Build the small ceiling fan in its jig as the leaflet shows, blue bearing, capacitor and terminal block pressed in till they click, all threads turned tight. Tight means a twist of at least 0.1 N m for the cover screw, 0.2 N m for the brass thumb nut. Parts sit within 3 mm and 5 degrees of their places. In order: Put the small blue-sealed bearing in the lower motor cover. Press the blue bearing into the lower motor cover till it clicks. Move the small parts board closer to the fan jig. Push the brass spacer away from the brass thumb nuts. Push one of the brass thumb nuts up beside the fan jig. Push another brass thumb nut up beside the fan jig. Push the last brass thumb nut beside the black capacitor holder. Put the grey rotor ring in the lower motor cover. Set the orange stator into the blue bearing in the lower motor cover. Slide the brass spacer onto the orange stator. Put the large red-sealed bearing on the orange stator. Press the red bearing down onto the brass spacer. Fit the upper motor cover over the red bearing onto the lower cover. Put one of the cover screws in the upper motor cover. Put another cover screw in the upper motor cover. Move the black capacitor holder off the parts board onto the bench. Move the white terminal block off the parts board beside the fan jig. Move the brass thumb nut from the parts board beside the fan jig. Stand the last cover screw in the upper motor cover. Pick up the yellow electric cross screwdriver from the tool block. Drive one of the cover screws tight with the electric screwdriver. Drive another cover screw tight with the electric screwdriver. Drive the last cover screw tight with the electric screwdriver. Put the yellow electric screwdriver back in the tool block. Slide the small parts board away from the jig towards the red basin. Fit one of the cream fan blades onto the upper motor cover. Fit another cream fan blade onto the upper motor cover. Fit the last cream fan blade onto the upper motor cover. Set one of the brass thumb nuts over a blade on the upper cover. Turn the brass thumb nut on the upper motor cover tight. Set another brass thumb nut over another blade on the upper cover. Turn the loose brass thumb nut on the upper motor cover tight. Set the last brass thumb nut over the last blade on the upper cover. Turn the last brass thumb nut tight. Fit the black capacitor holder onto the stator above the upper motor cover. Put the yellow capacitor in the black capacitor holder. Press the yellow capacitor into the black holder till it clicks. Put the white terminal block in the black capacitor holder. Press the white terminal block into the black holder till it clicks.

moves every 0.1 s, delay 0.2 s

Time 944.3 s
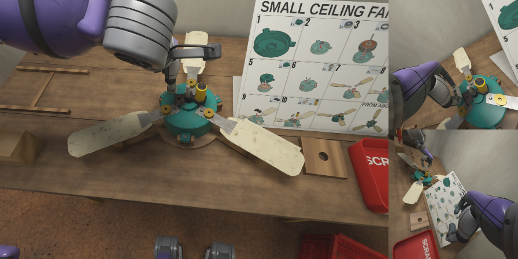C563 R606539287501600500442500581016t517525606i517569608m506544574r490540566e618518201 L486582322500600500504500400017t516475624i516430625m506455562r490457556e413514300 E506561

hold
hold
hold
hold
hold
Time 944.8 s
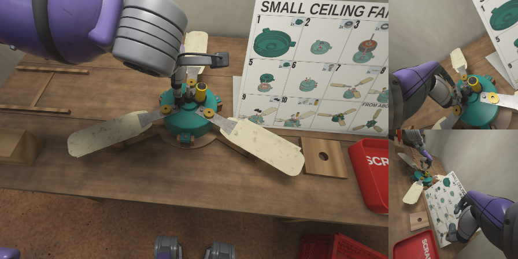C563 R606539287501600500441500581016t517525606i517569608m506544574r490540566e618518201 L487585321500600500503500400017t516475624i516430625m506455562r490457556e415516302 E506561

hold
L501505499500501500500
L501510498
L500512498501501501500
L500509500
L500508500
L500508500
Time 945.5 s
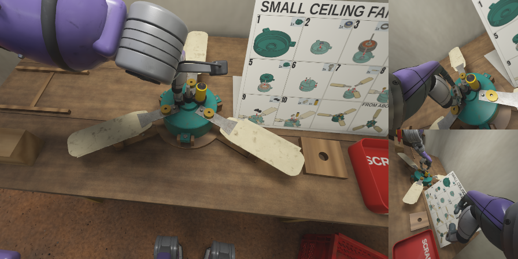C563 R606539287501600500442500581016t517525606i517569608m506544574r490540566e618518201 L487588320499600501502501400017t516475624i516430625m506455562r490457556e416518302 E506561

L500508500
L500507500
hold
hold
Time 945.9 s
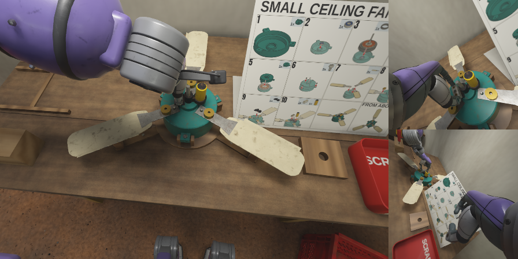C563 R606539287501600500442500581016t517525606i517569608m506544574r490540566e618518201 L487591320499600501502501400017t516475624i516430625m506455562r490457556e416520303 E506561

hold
Lt500495499i500506499
Lt500499500i500501500
Lt500501500i500499500
Lt500501500i500498500
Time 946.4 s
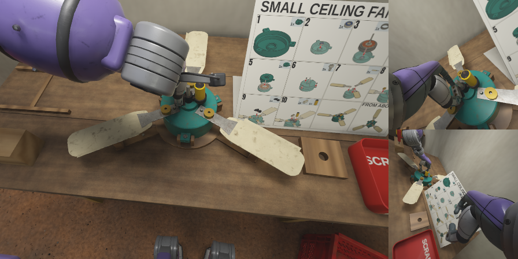C563 R606539287501600500442500581016t517525606i517569608m506544574r490540566e618518201 L487592321499600501502501400017t516475624i516430625m506455562r490457556e417520303 E506561

Lt500502500i500498500
hold
hold
Lt500502500m500501505r500501504
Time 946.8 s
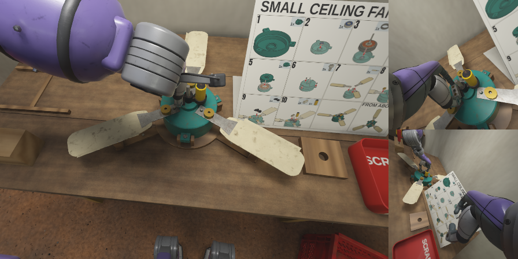C563 R606539287501600500442500581016t517525606i517569608m506544574r490540566e618518201 L487592320499600501502501400020t515477624i515428626m506455562r490457556e417521303 E506561

L500498501499500498500m500502507r500502506
L499493501499500496500m500501509r500502507e491494495
Re500500500 L498489501500500495500t500501500m500500506r500501505
L498489501500500495500m500499504r500500504
L499494500m500499502
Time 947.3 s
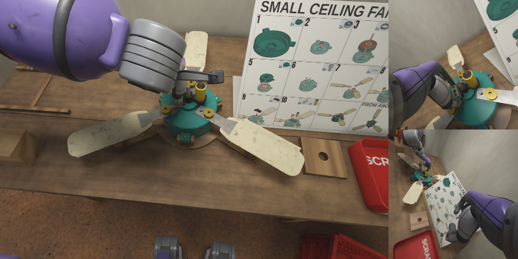C563 R606540287501600500441500581016t517525606i517569608m506544574r490540566e618518201 L487592321502600500502500400021t515479624i515427626m506457569r490459562e415520302 E506561

L499494501500500498500m500500502
L500499500
hold
Lt500496500i500505500
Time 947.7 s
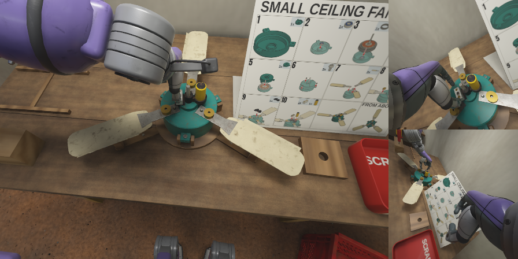C563 R606539287501600500442500581016t517525606i517569608m506544574r490540566e618518201 L487588321507600500502500400022t515479624i515427626m506456573r490459566e411519300 E506561

hold
Li500505500
Lt500497501i500506500
Lt500497501i500506500
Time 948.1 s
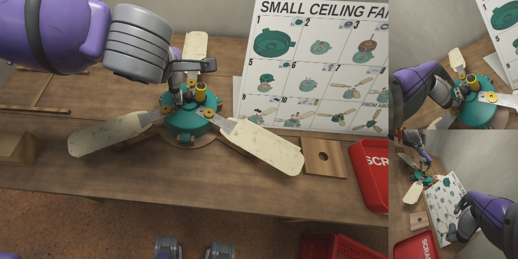C563 R606539287501600500442500581016t517525606i517569608m506544574r490540566e618518201 L487588321507600500502500400018t515476624i516431626m506457574r490459566e411519300 E506561

Lt500496500i500506500
Lt499494500i500506500
Lt499494500i500506500
hold
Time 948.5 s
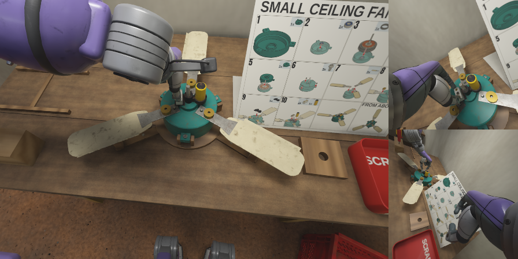C563 R606539287501600500441500581016t517525606i517569608m506544574r490540566e618518201 L487588321507600500502500400011t516473625i516437626m506457574r490459566e411519300 E506561

Lt500494500
Lt501496499i501504499
Lt501492497i501508497m500500497r500500498
L500502500t500498500i500500499m500499500r500500501
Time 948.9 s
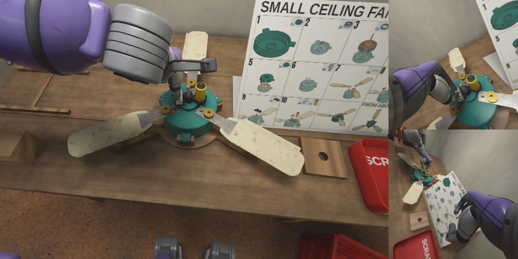C563 R606539287501600500441500581016t517525606i517569608m506544574r490540566e618518201 L487588321507600500502500400002t515467625i516443626m506457574r490459566e411519300 E506561

L500506500i500497501m500500501r500500501
L500509500
L501509500e504502502
L501511499
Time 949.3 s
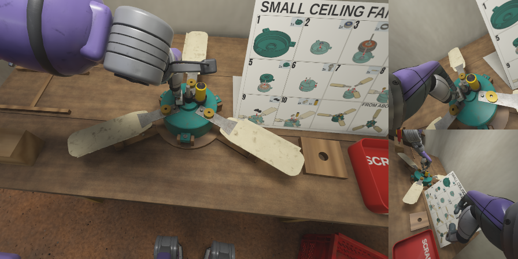C563 R606539287501600500441500581016t517525606i517569608m506544574r490540566e618518201 L487589321507600500502500400000t515462624i516445625m506456574r490459566e411520300 E506561

L501514500
L500516500i499499500
L500515500499500501500
Lt502501500i499498500
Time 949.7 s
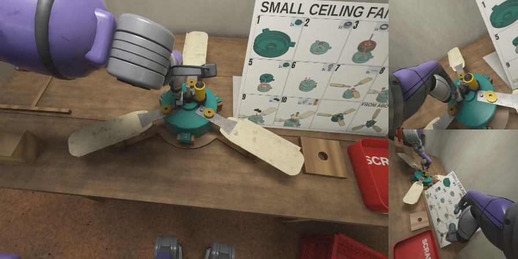C562 R606540287501600500442500581016t517525606i517569608m506544574r490540566e618518201 L487590322508600501502501400000t514462624i516444625m506457575r490459566e412520301 E506561

hold
Lt503501501
Lt503500500
Lt502496499i500503499m500500498r500500499
L499512500t502497499
L499506499t502499500i500500499m500500499
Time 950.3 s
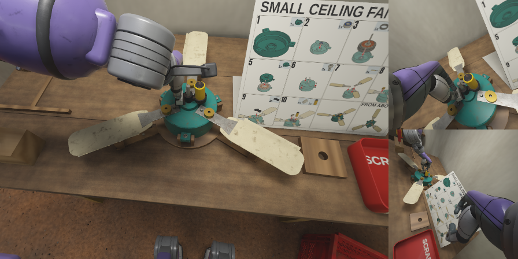C562 R606540287501600500442500581016t517525606i517569608m506544574r490540566e618518202 L488590322508600501502501400000t513462624i516444625m506457575r490459566e412520301 E506561

L499500499t501506501i499494501m500500501
L499495500t501513501i499486501r500500501
L499493500t501522501i499480501
Li499484500
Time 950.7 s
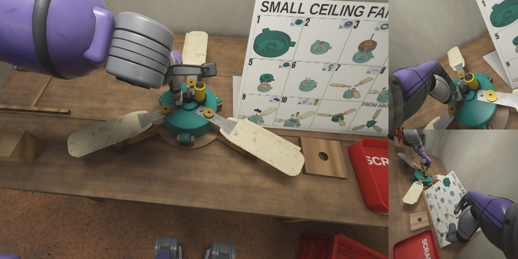C563 R606539287501600500441500581016t517525606i517569608m506544574r490540566e618518201 L487590321507600500502500400000t514464624i516442625m506457574r490459565e411520300 E506561

L500498500t500509500i499492500
Li500498500
hold
hold
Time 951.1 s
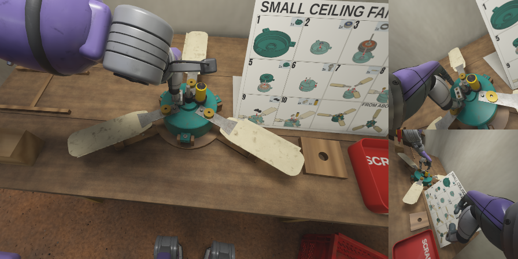C563 R606539287501600500441500581016t517525606i517569608m506544574r490540566e618518201 L487588321507600500502500400028t515483625i515424625m506457574r490459566e411519300 E506561

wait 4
L501504500500501502500
L502508500500502504500
L503510500500502505500
L502509501500502504500e512499505
Re500500500 L501506500500501503500e507498504
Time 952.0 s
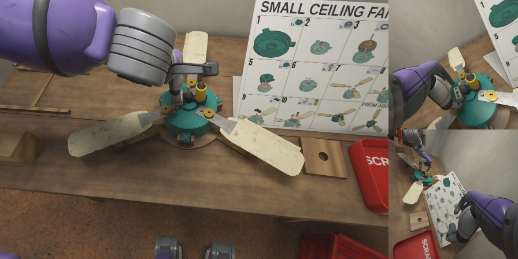C563 R606539287501600500442500581016t517525606i517569608m506544574r490540566e618518201 L487589321504600500501500400028t515483625i515424625m506457574r490459566e413520301 E506561

hold
hold
Lt500496500i500503500
Lt500493500i500508500
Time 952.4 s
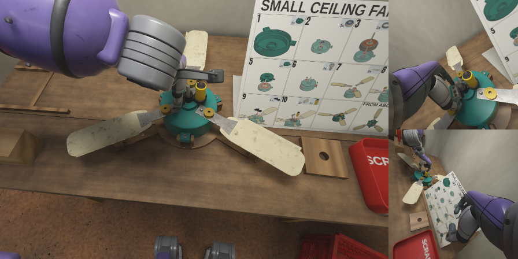C563 R606539286501600500442500581016t517525606i517569608m506544574r490540566e618518201 L488591321500600500499500400028t515483625i515424625m506457574r490459566e416519302 E506561

Li500510500
Lt500495500i500505500
Lt500498500i500501500
Lt500495499i500504499r500500499
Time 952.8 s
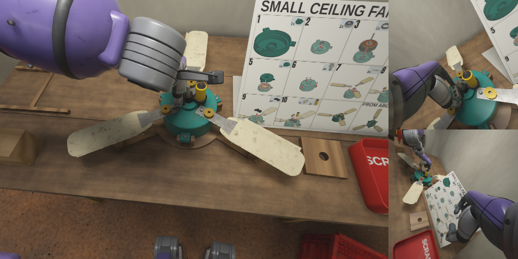C563 R606539286501600500441500581016t517525606i517569608m506544574r490540566e618518201 L488591321500600500499500400019t515478625i515430626m506457574r490459566e416519302 E506561

Lt500491498i501509498m500500497r500500497
Lt501488497i502513497
Lm500500497r500500497
L500496500i502513497m500500497r500500497
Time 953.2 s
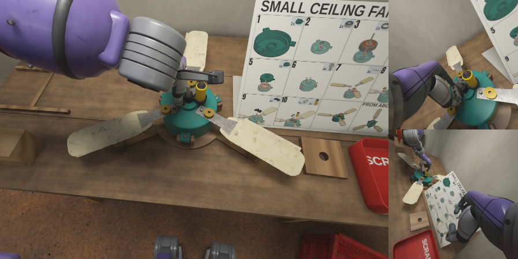C563 R606539286501600500442500581016t517525606i517569608m506544574r490540566e618518201 L488591321500600500499500400018t515476625i515431626m507457574r490459565e416519302 E506561

L500493500i501513497m500500497
L500494500t501489498m500500497r500500497
hold
L500499500t501488497m500500497r500499497
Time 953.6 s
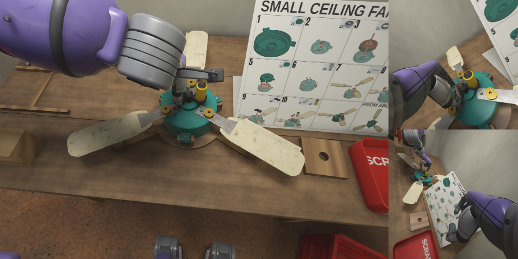C563 R606539286501600500442500581016t517525606i517569608m506544574r490540566e618518201 L487590321500600500499500400017t515476624i516432626m507456569r490459561e416518302 E506561

hold
hold
Lm500500497r500499498
L500499500
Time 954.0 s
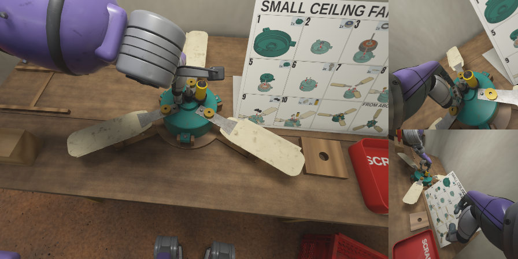C563 R606539286501600500442500581016t517525606i517569608m506544574r490540566e618518201 L487590321500600500499500400017t515476624i515432625m507456566r490458558e415518302 E506561

hold
Lt500488498m500499499r500499499
hold
L500499500500501500500
L500500500500503500500
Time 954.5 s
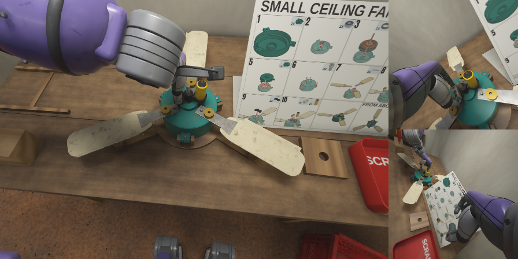C563 R606539286501600500441500581016t517525606i517569608m506544574r490540566e618518201 L488590321500600500499500400017t515476624i515432625m507456563r490457556e415518302 E506561

L500502501500505500500
L500503501500508500500
L500503502500509500500
L500503501500507500500
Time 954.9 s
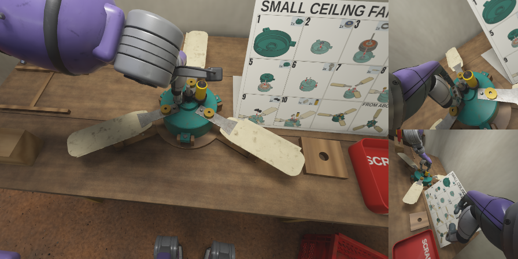C563 R606539286501600500441500581016t517525606i517569608m506544574r490540566e618518201 L488590321500600500495500400018t515476625i515432625m507455563r490457556e414518301 E506561

L500504501500504500500
hold
hold
hold
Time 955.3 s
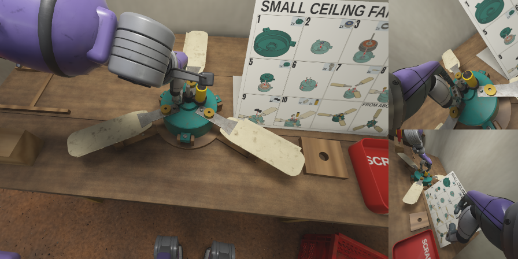C563 R606539286501600500442500581016t517525606i517569608m506544574r490540566e618518201 L488591322500600500485500401018t515476625i515432625m507455563r490457556e412519300 E506561

Lt500494499i501506499
Lt501500500i500501500
Lt500501500i500499500
Lt500502500i500498500
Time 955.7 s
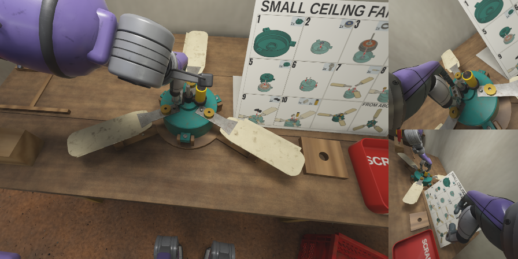C563 R606539286501600500442500581016t517525606i517569608m506544574r490540566e618518201 L488591322500600500485500401018t515477625i515432626m507455563r490457556e412519300 E506561

Lt500502500i500498500
Lt500503500i500497500
Lt500503500i500496500m500501504r500502504
Lm500502507r500503506
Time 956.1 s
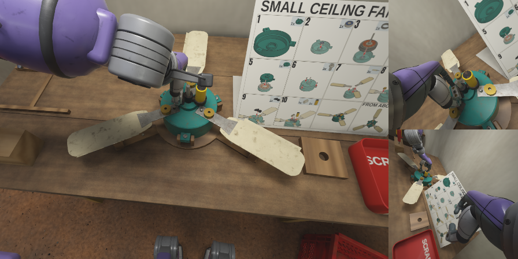C563 R606539286501600500442500581016t517525606i517569608m506544574r490540566e618518201 L488591322500600500485500401022t515479625i515429626m507455563r490457556e412519300 E506561

Lt500501500m500501509r500502507
Lr500501506
L500497500m500499504r500500504
L500491500t500499500m499499502r500500503
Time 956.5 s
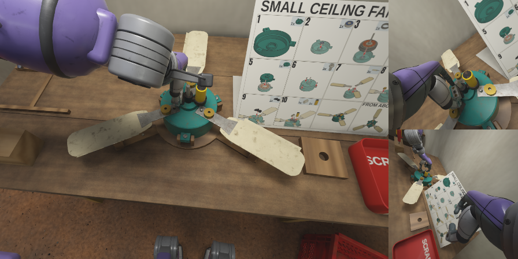C563 R606539286501600500442500581016t517525606i517569608m506544574r490540566e618518201 L488591322500600500485500401025t515481625i515426626m507457571r490459562e412519300 E506561

L500483500e498486498
L500477500m500500501
L500476499m500500501
L500481500
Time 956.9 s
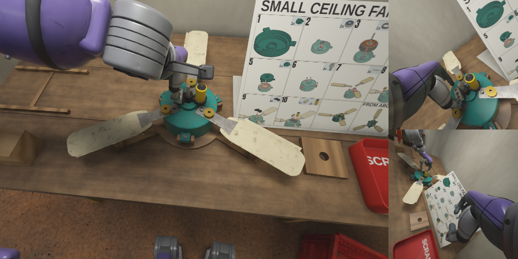C563 R606539286501600500441500581016t517525606i517569608m506544574r490540566e618518201 L488586322500600500485500401025t515481625i515426626m506456573r490460566e412516300 E506561

L500488500
hold
hold
hold
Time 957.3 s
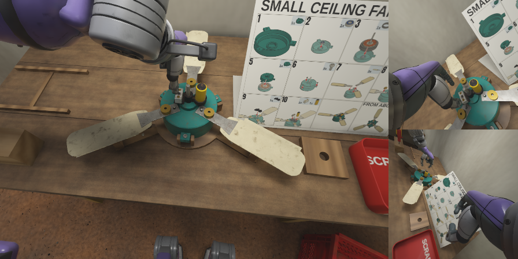C563 R606539286501600500441500581016t517525606i517569608m506544574r490540566e618518201 L488579321500600500485500401025t515481625i515425626m506456574r490460566e411512298 E506561

L499491500t500505500i500496500
L495482501t500510500i500490500
L481477503t500511500i500489500e480489484
L466478504500499500500e466491474
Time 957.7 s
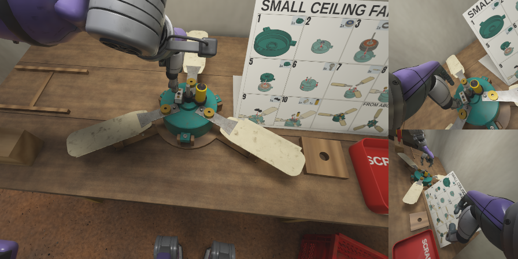C563 R606539286501600500441500581016t517525606i517569608m506544574r490540566e618518201 L487577321500600501485501401028t515483625i515423626m506456574r490460566e410511298 E506561

L456479505e458496466
L452480505499499500500
L452480505499499500500
L452481506
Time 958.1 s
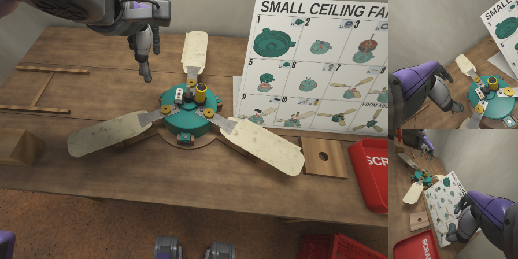C563 R606539286500600500441500581016t517525606i517569608m506544574r490540566e618518201 L473568324500600500486501401042t515492625i515414626m506456574r490460566e398508289 E506561

L453482506500498500500
L457484505
L467487504
L478491503
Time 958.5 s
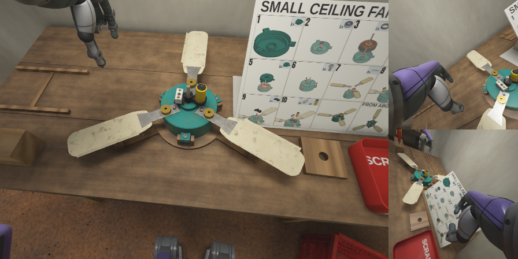C563 R606539287501600500441500581016t517525606i517569608m506544574r490540566e618518201 L454561326501600500488500401042t515492625i515414626m506456574r490460566e382512272 E506561

L489495502
hold
L500500500
hold
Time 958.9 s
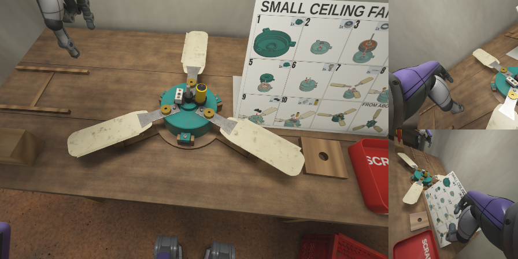C563 R606539287501600500442500581016t517525606i517569608m506544574r490540566e618518201 L445557327501600500488500401042t515492625i515414626m506456574r490460566e377516264 E506561

hold
hold
L500500500
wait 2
L506502498500503500500t500496500i500504500e501496501
L513504496500507500500t500490500i500509500
L523506494500512500500t500490500i500510500
L530508492500517500500t500491500i500511500
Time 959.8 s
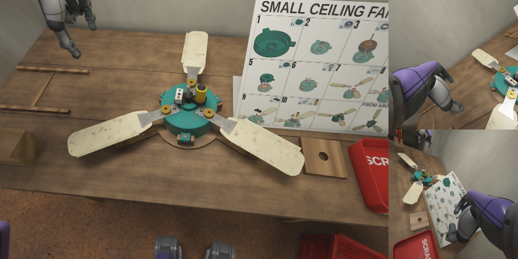C563 R606539287501600500441500581016t517525606i517569608m506544574r490540566e618518201 L447558327500600500486500401039t515490625i515416626m506456574r490460566e377515265 E506561

L539511489500522500500t500491500i500513500
L546513487500526500500t500491500i500507500e514495522
L549514486500527500500t500496499i500507499e517492525
L550514486500528499500t500495499e521493527
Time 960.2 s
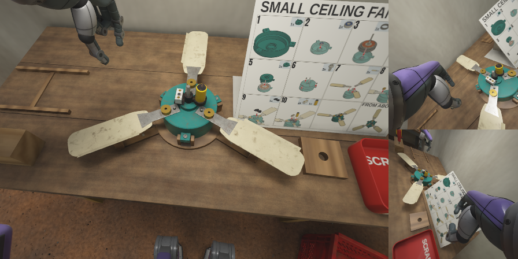C563 R606539287501600500442500581016t517525606i517569608m506544574r490540566e618518201 L461562323500600500460500408020t515478625i515430626m506456574r490460566e380514270 E506561

L550514486500528499500t500497499i500506499e524495529
L550514486500528499500t501493499i501508499m500500498r500500498
L551514486500529499500t500499500i500499500m500500501r500501500
L551514486500529500500t500498500i500501500m500500501r500501500
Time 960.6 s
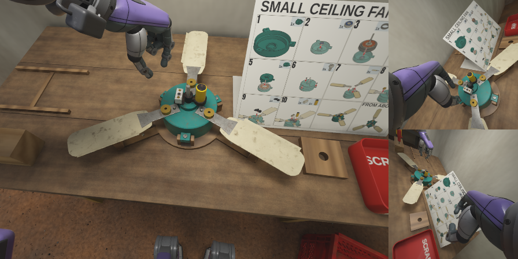C563 R606539287501600500442500581016t517525606i517569608m506544574r490540566e618518201 L482567316500600500427500432011t515473624i515436625m506456574r490460566e389511281 E506561

L550514486500528500500t499502501i499496501r500500501e539501531
L550514486500528499500t500501501e543503529
L550514486500528499500e545506527
L551514485500528499500
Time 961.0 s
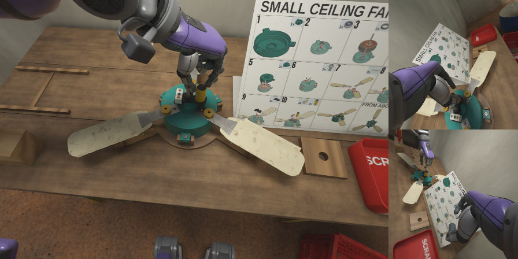C563 R606539287501600500442500581016t517525606i517569608m506544574r490540566e618518201 L503573310499600500406500467010t515471624i515436625m506456574r490460566e404511294 E506561

L549513486500528500500
L551514486500529500500
L551514486500529499500
L550514486500529499500e558527511
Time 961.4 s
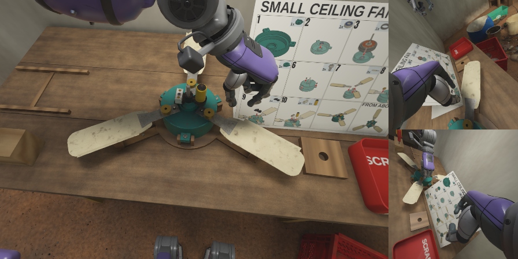C563 R606539287501600500442500581016t517525606i517569608m506544574r490540566e618518201 L523579304499600500400499507011t515472625i515435626m506456575r490460566e424515305 E506561

L548513486500527499500e557523505
L545514487501525500500
L535517490501519499500
L522523493501513499500
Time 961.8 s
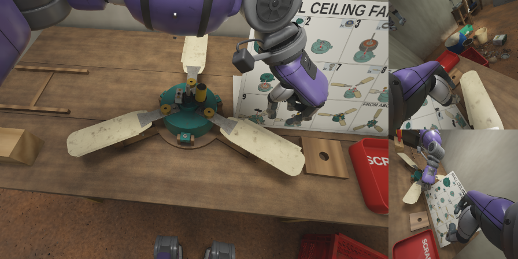C563 R606539286501600500441500581016t517525606i517569608m506544574r490540566e618518201 L544584298500600499411500545011t515472625i515435626m506456575r490460566e448526309 E506561

L510525498500507499500
L503525499
L499519500
L499512499501499500500
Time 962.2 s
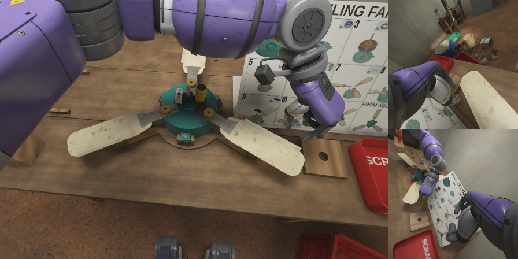C563 R606539287501600500441500581016t517525606i517569608m506544574r490540566e618518201 L552594295500600499420501560011t515472625i515435626m506456575r490460566e462535307 E506561

L498506497
L497502495e497496501
L496500496
L496499496
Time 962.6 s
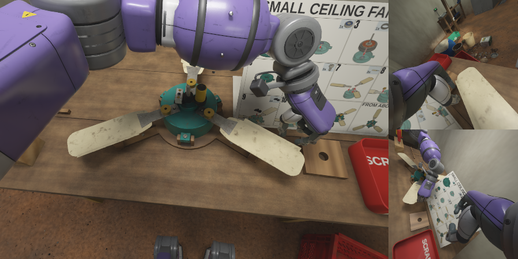C563 R606539287501600500441500581016t517525606i517569608m506544574r490540566e618518201 L552599294500600500419500559011t515472625i515435626m506456575r490460566e462538307 E506561

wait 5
Lt502501499i500500499
hold
hold
Lt502501500
Lt502498500i501502500m500500499
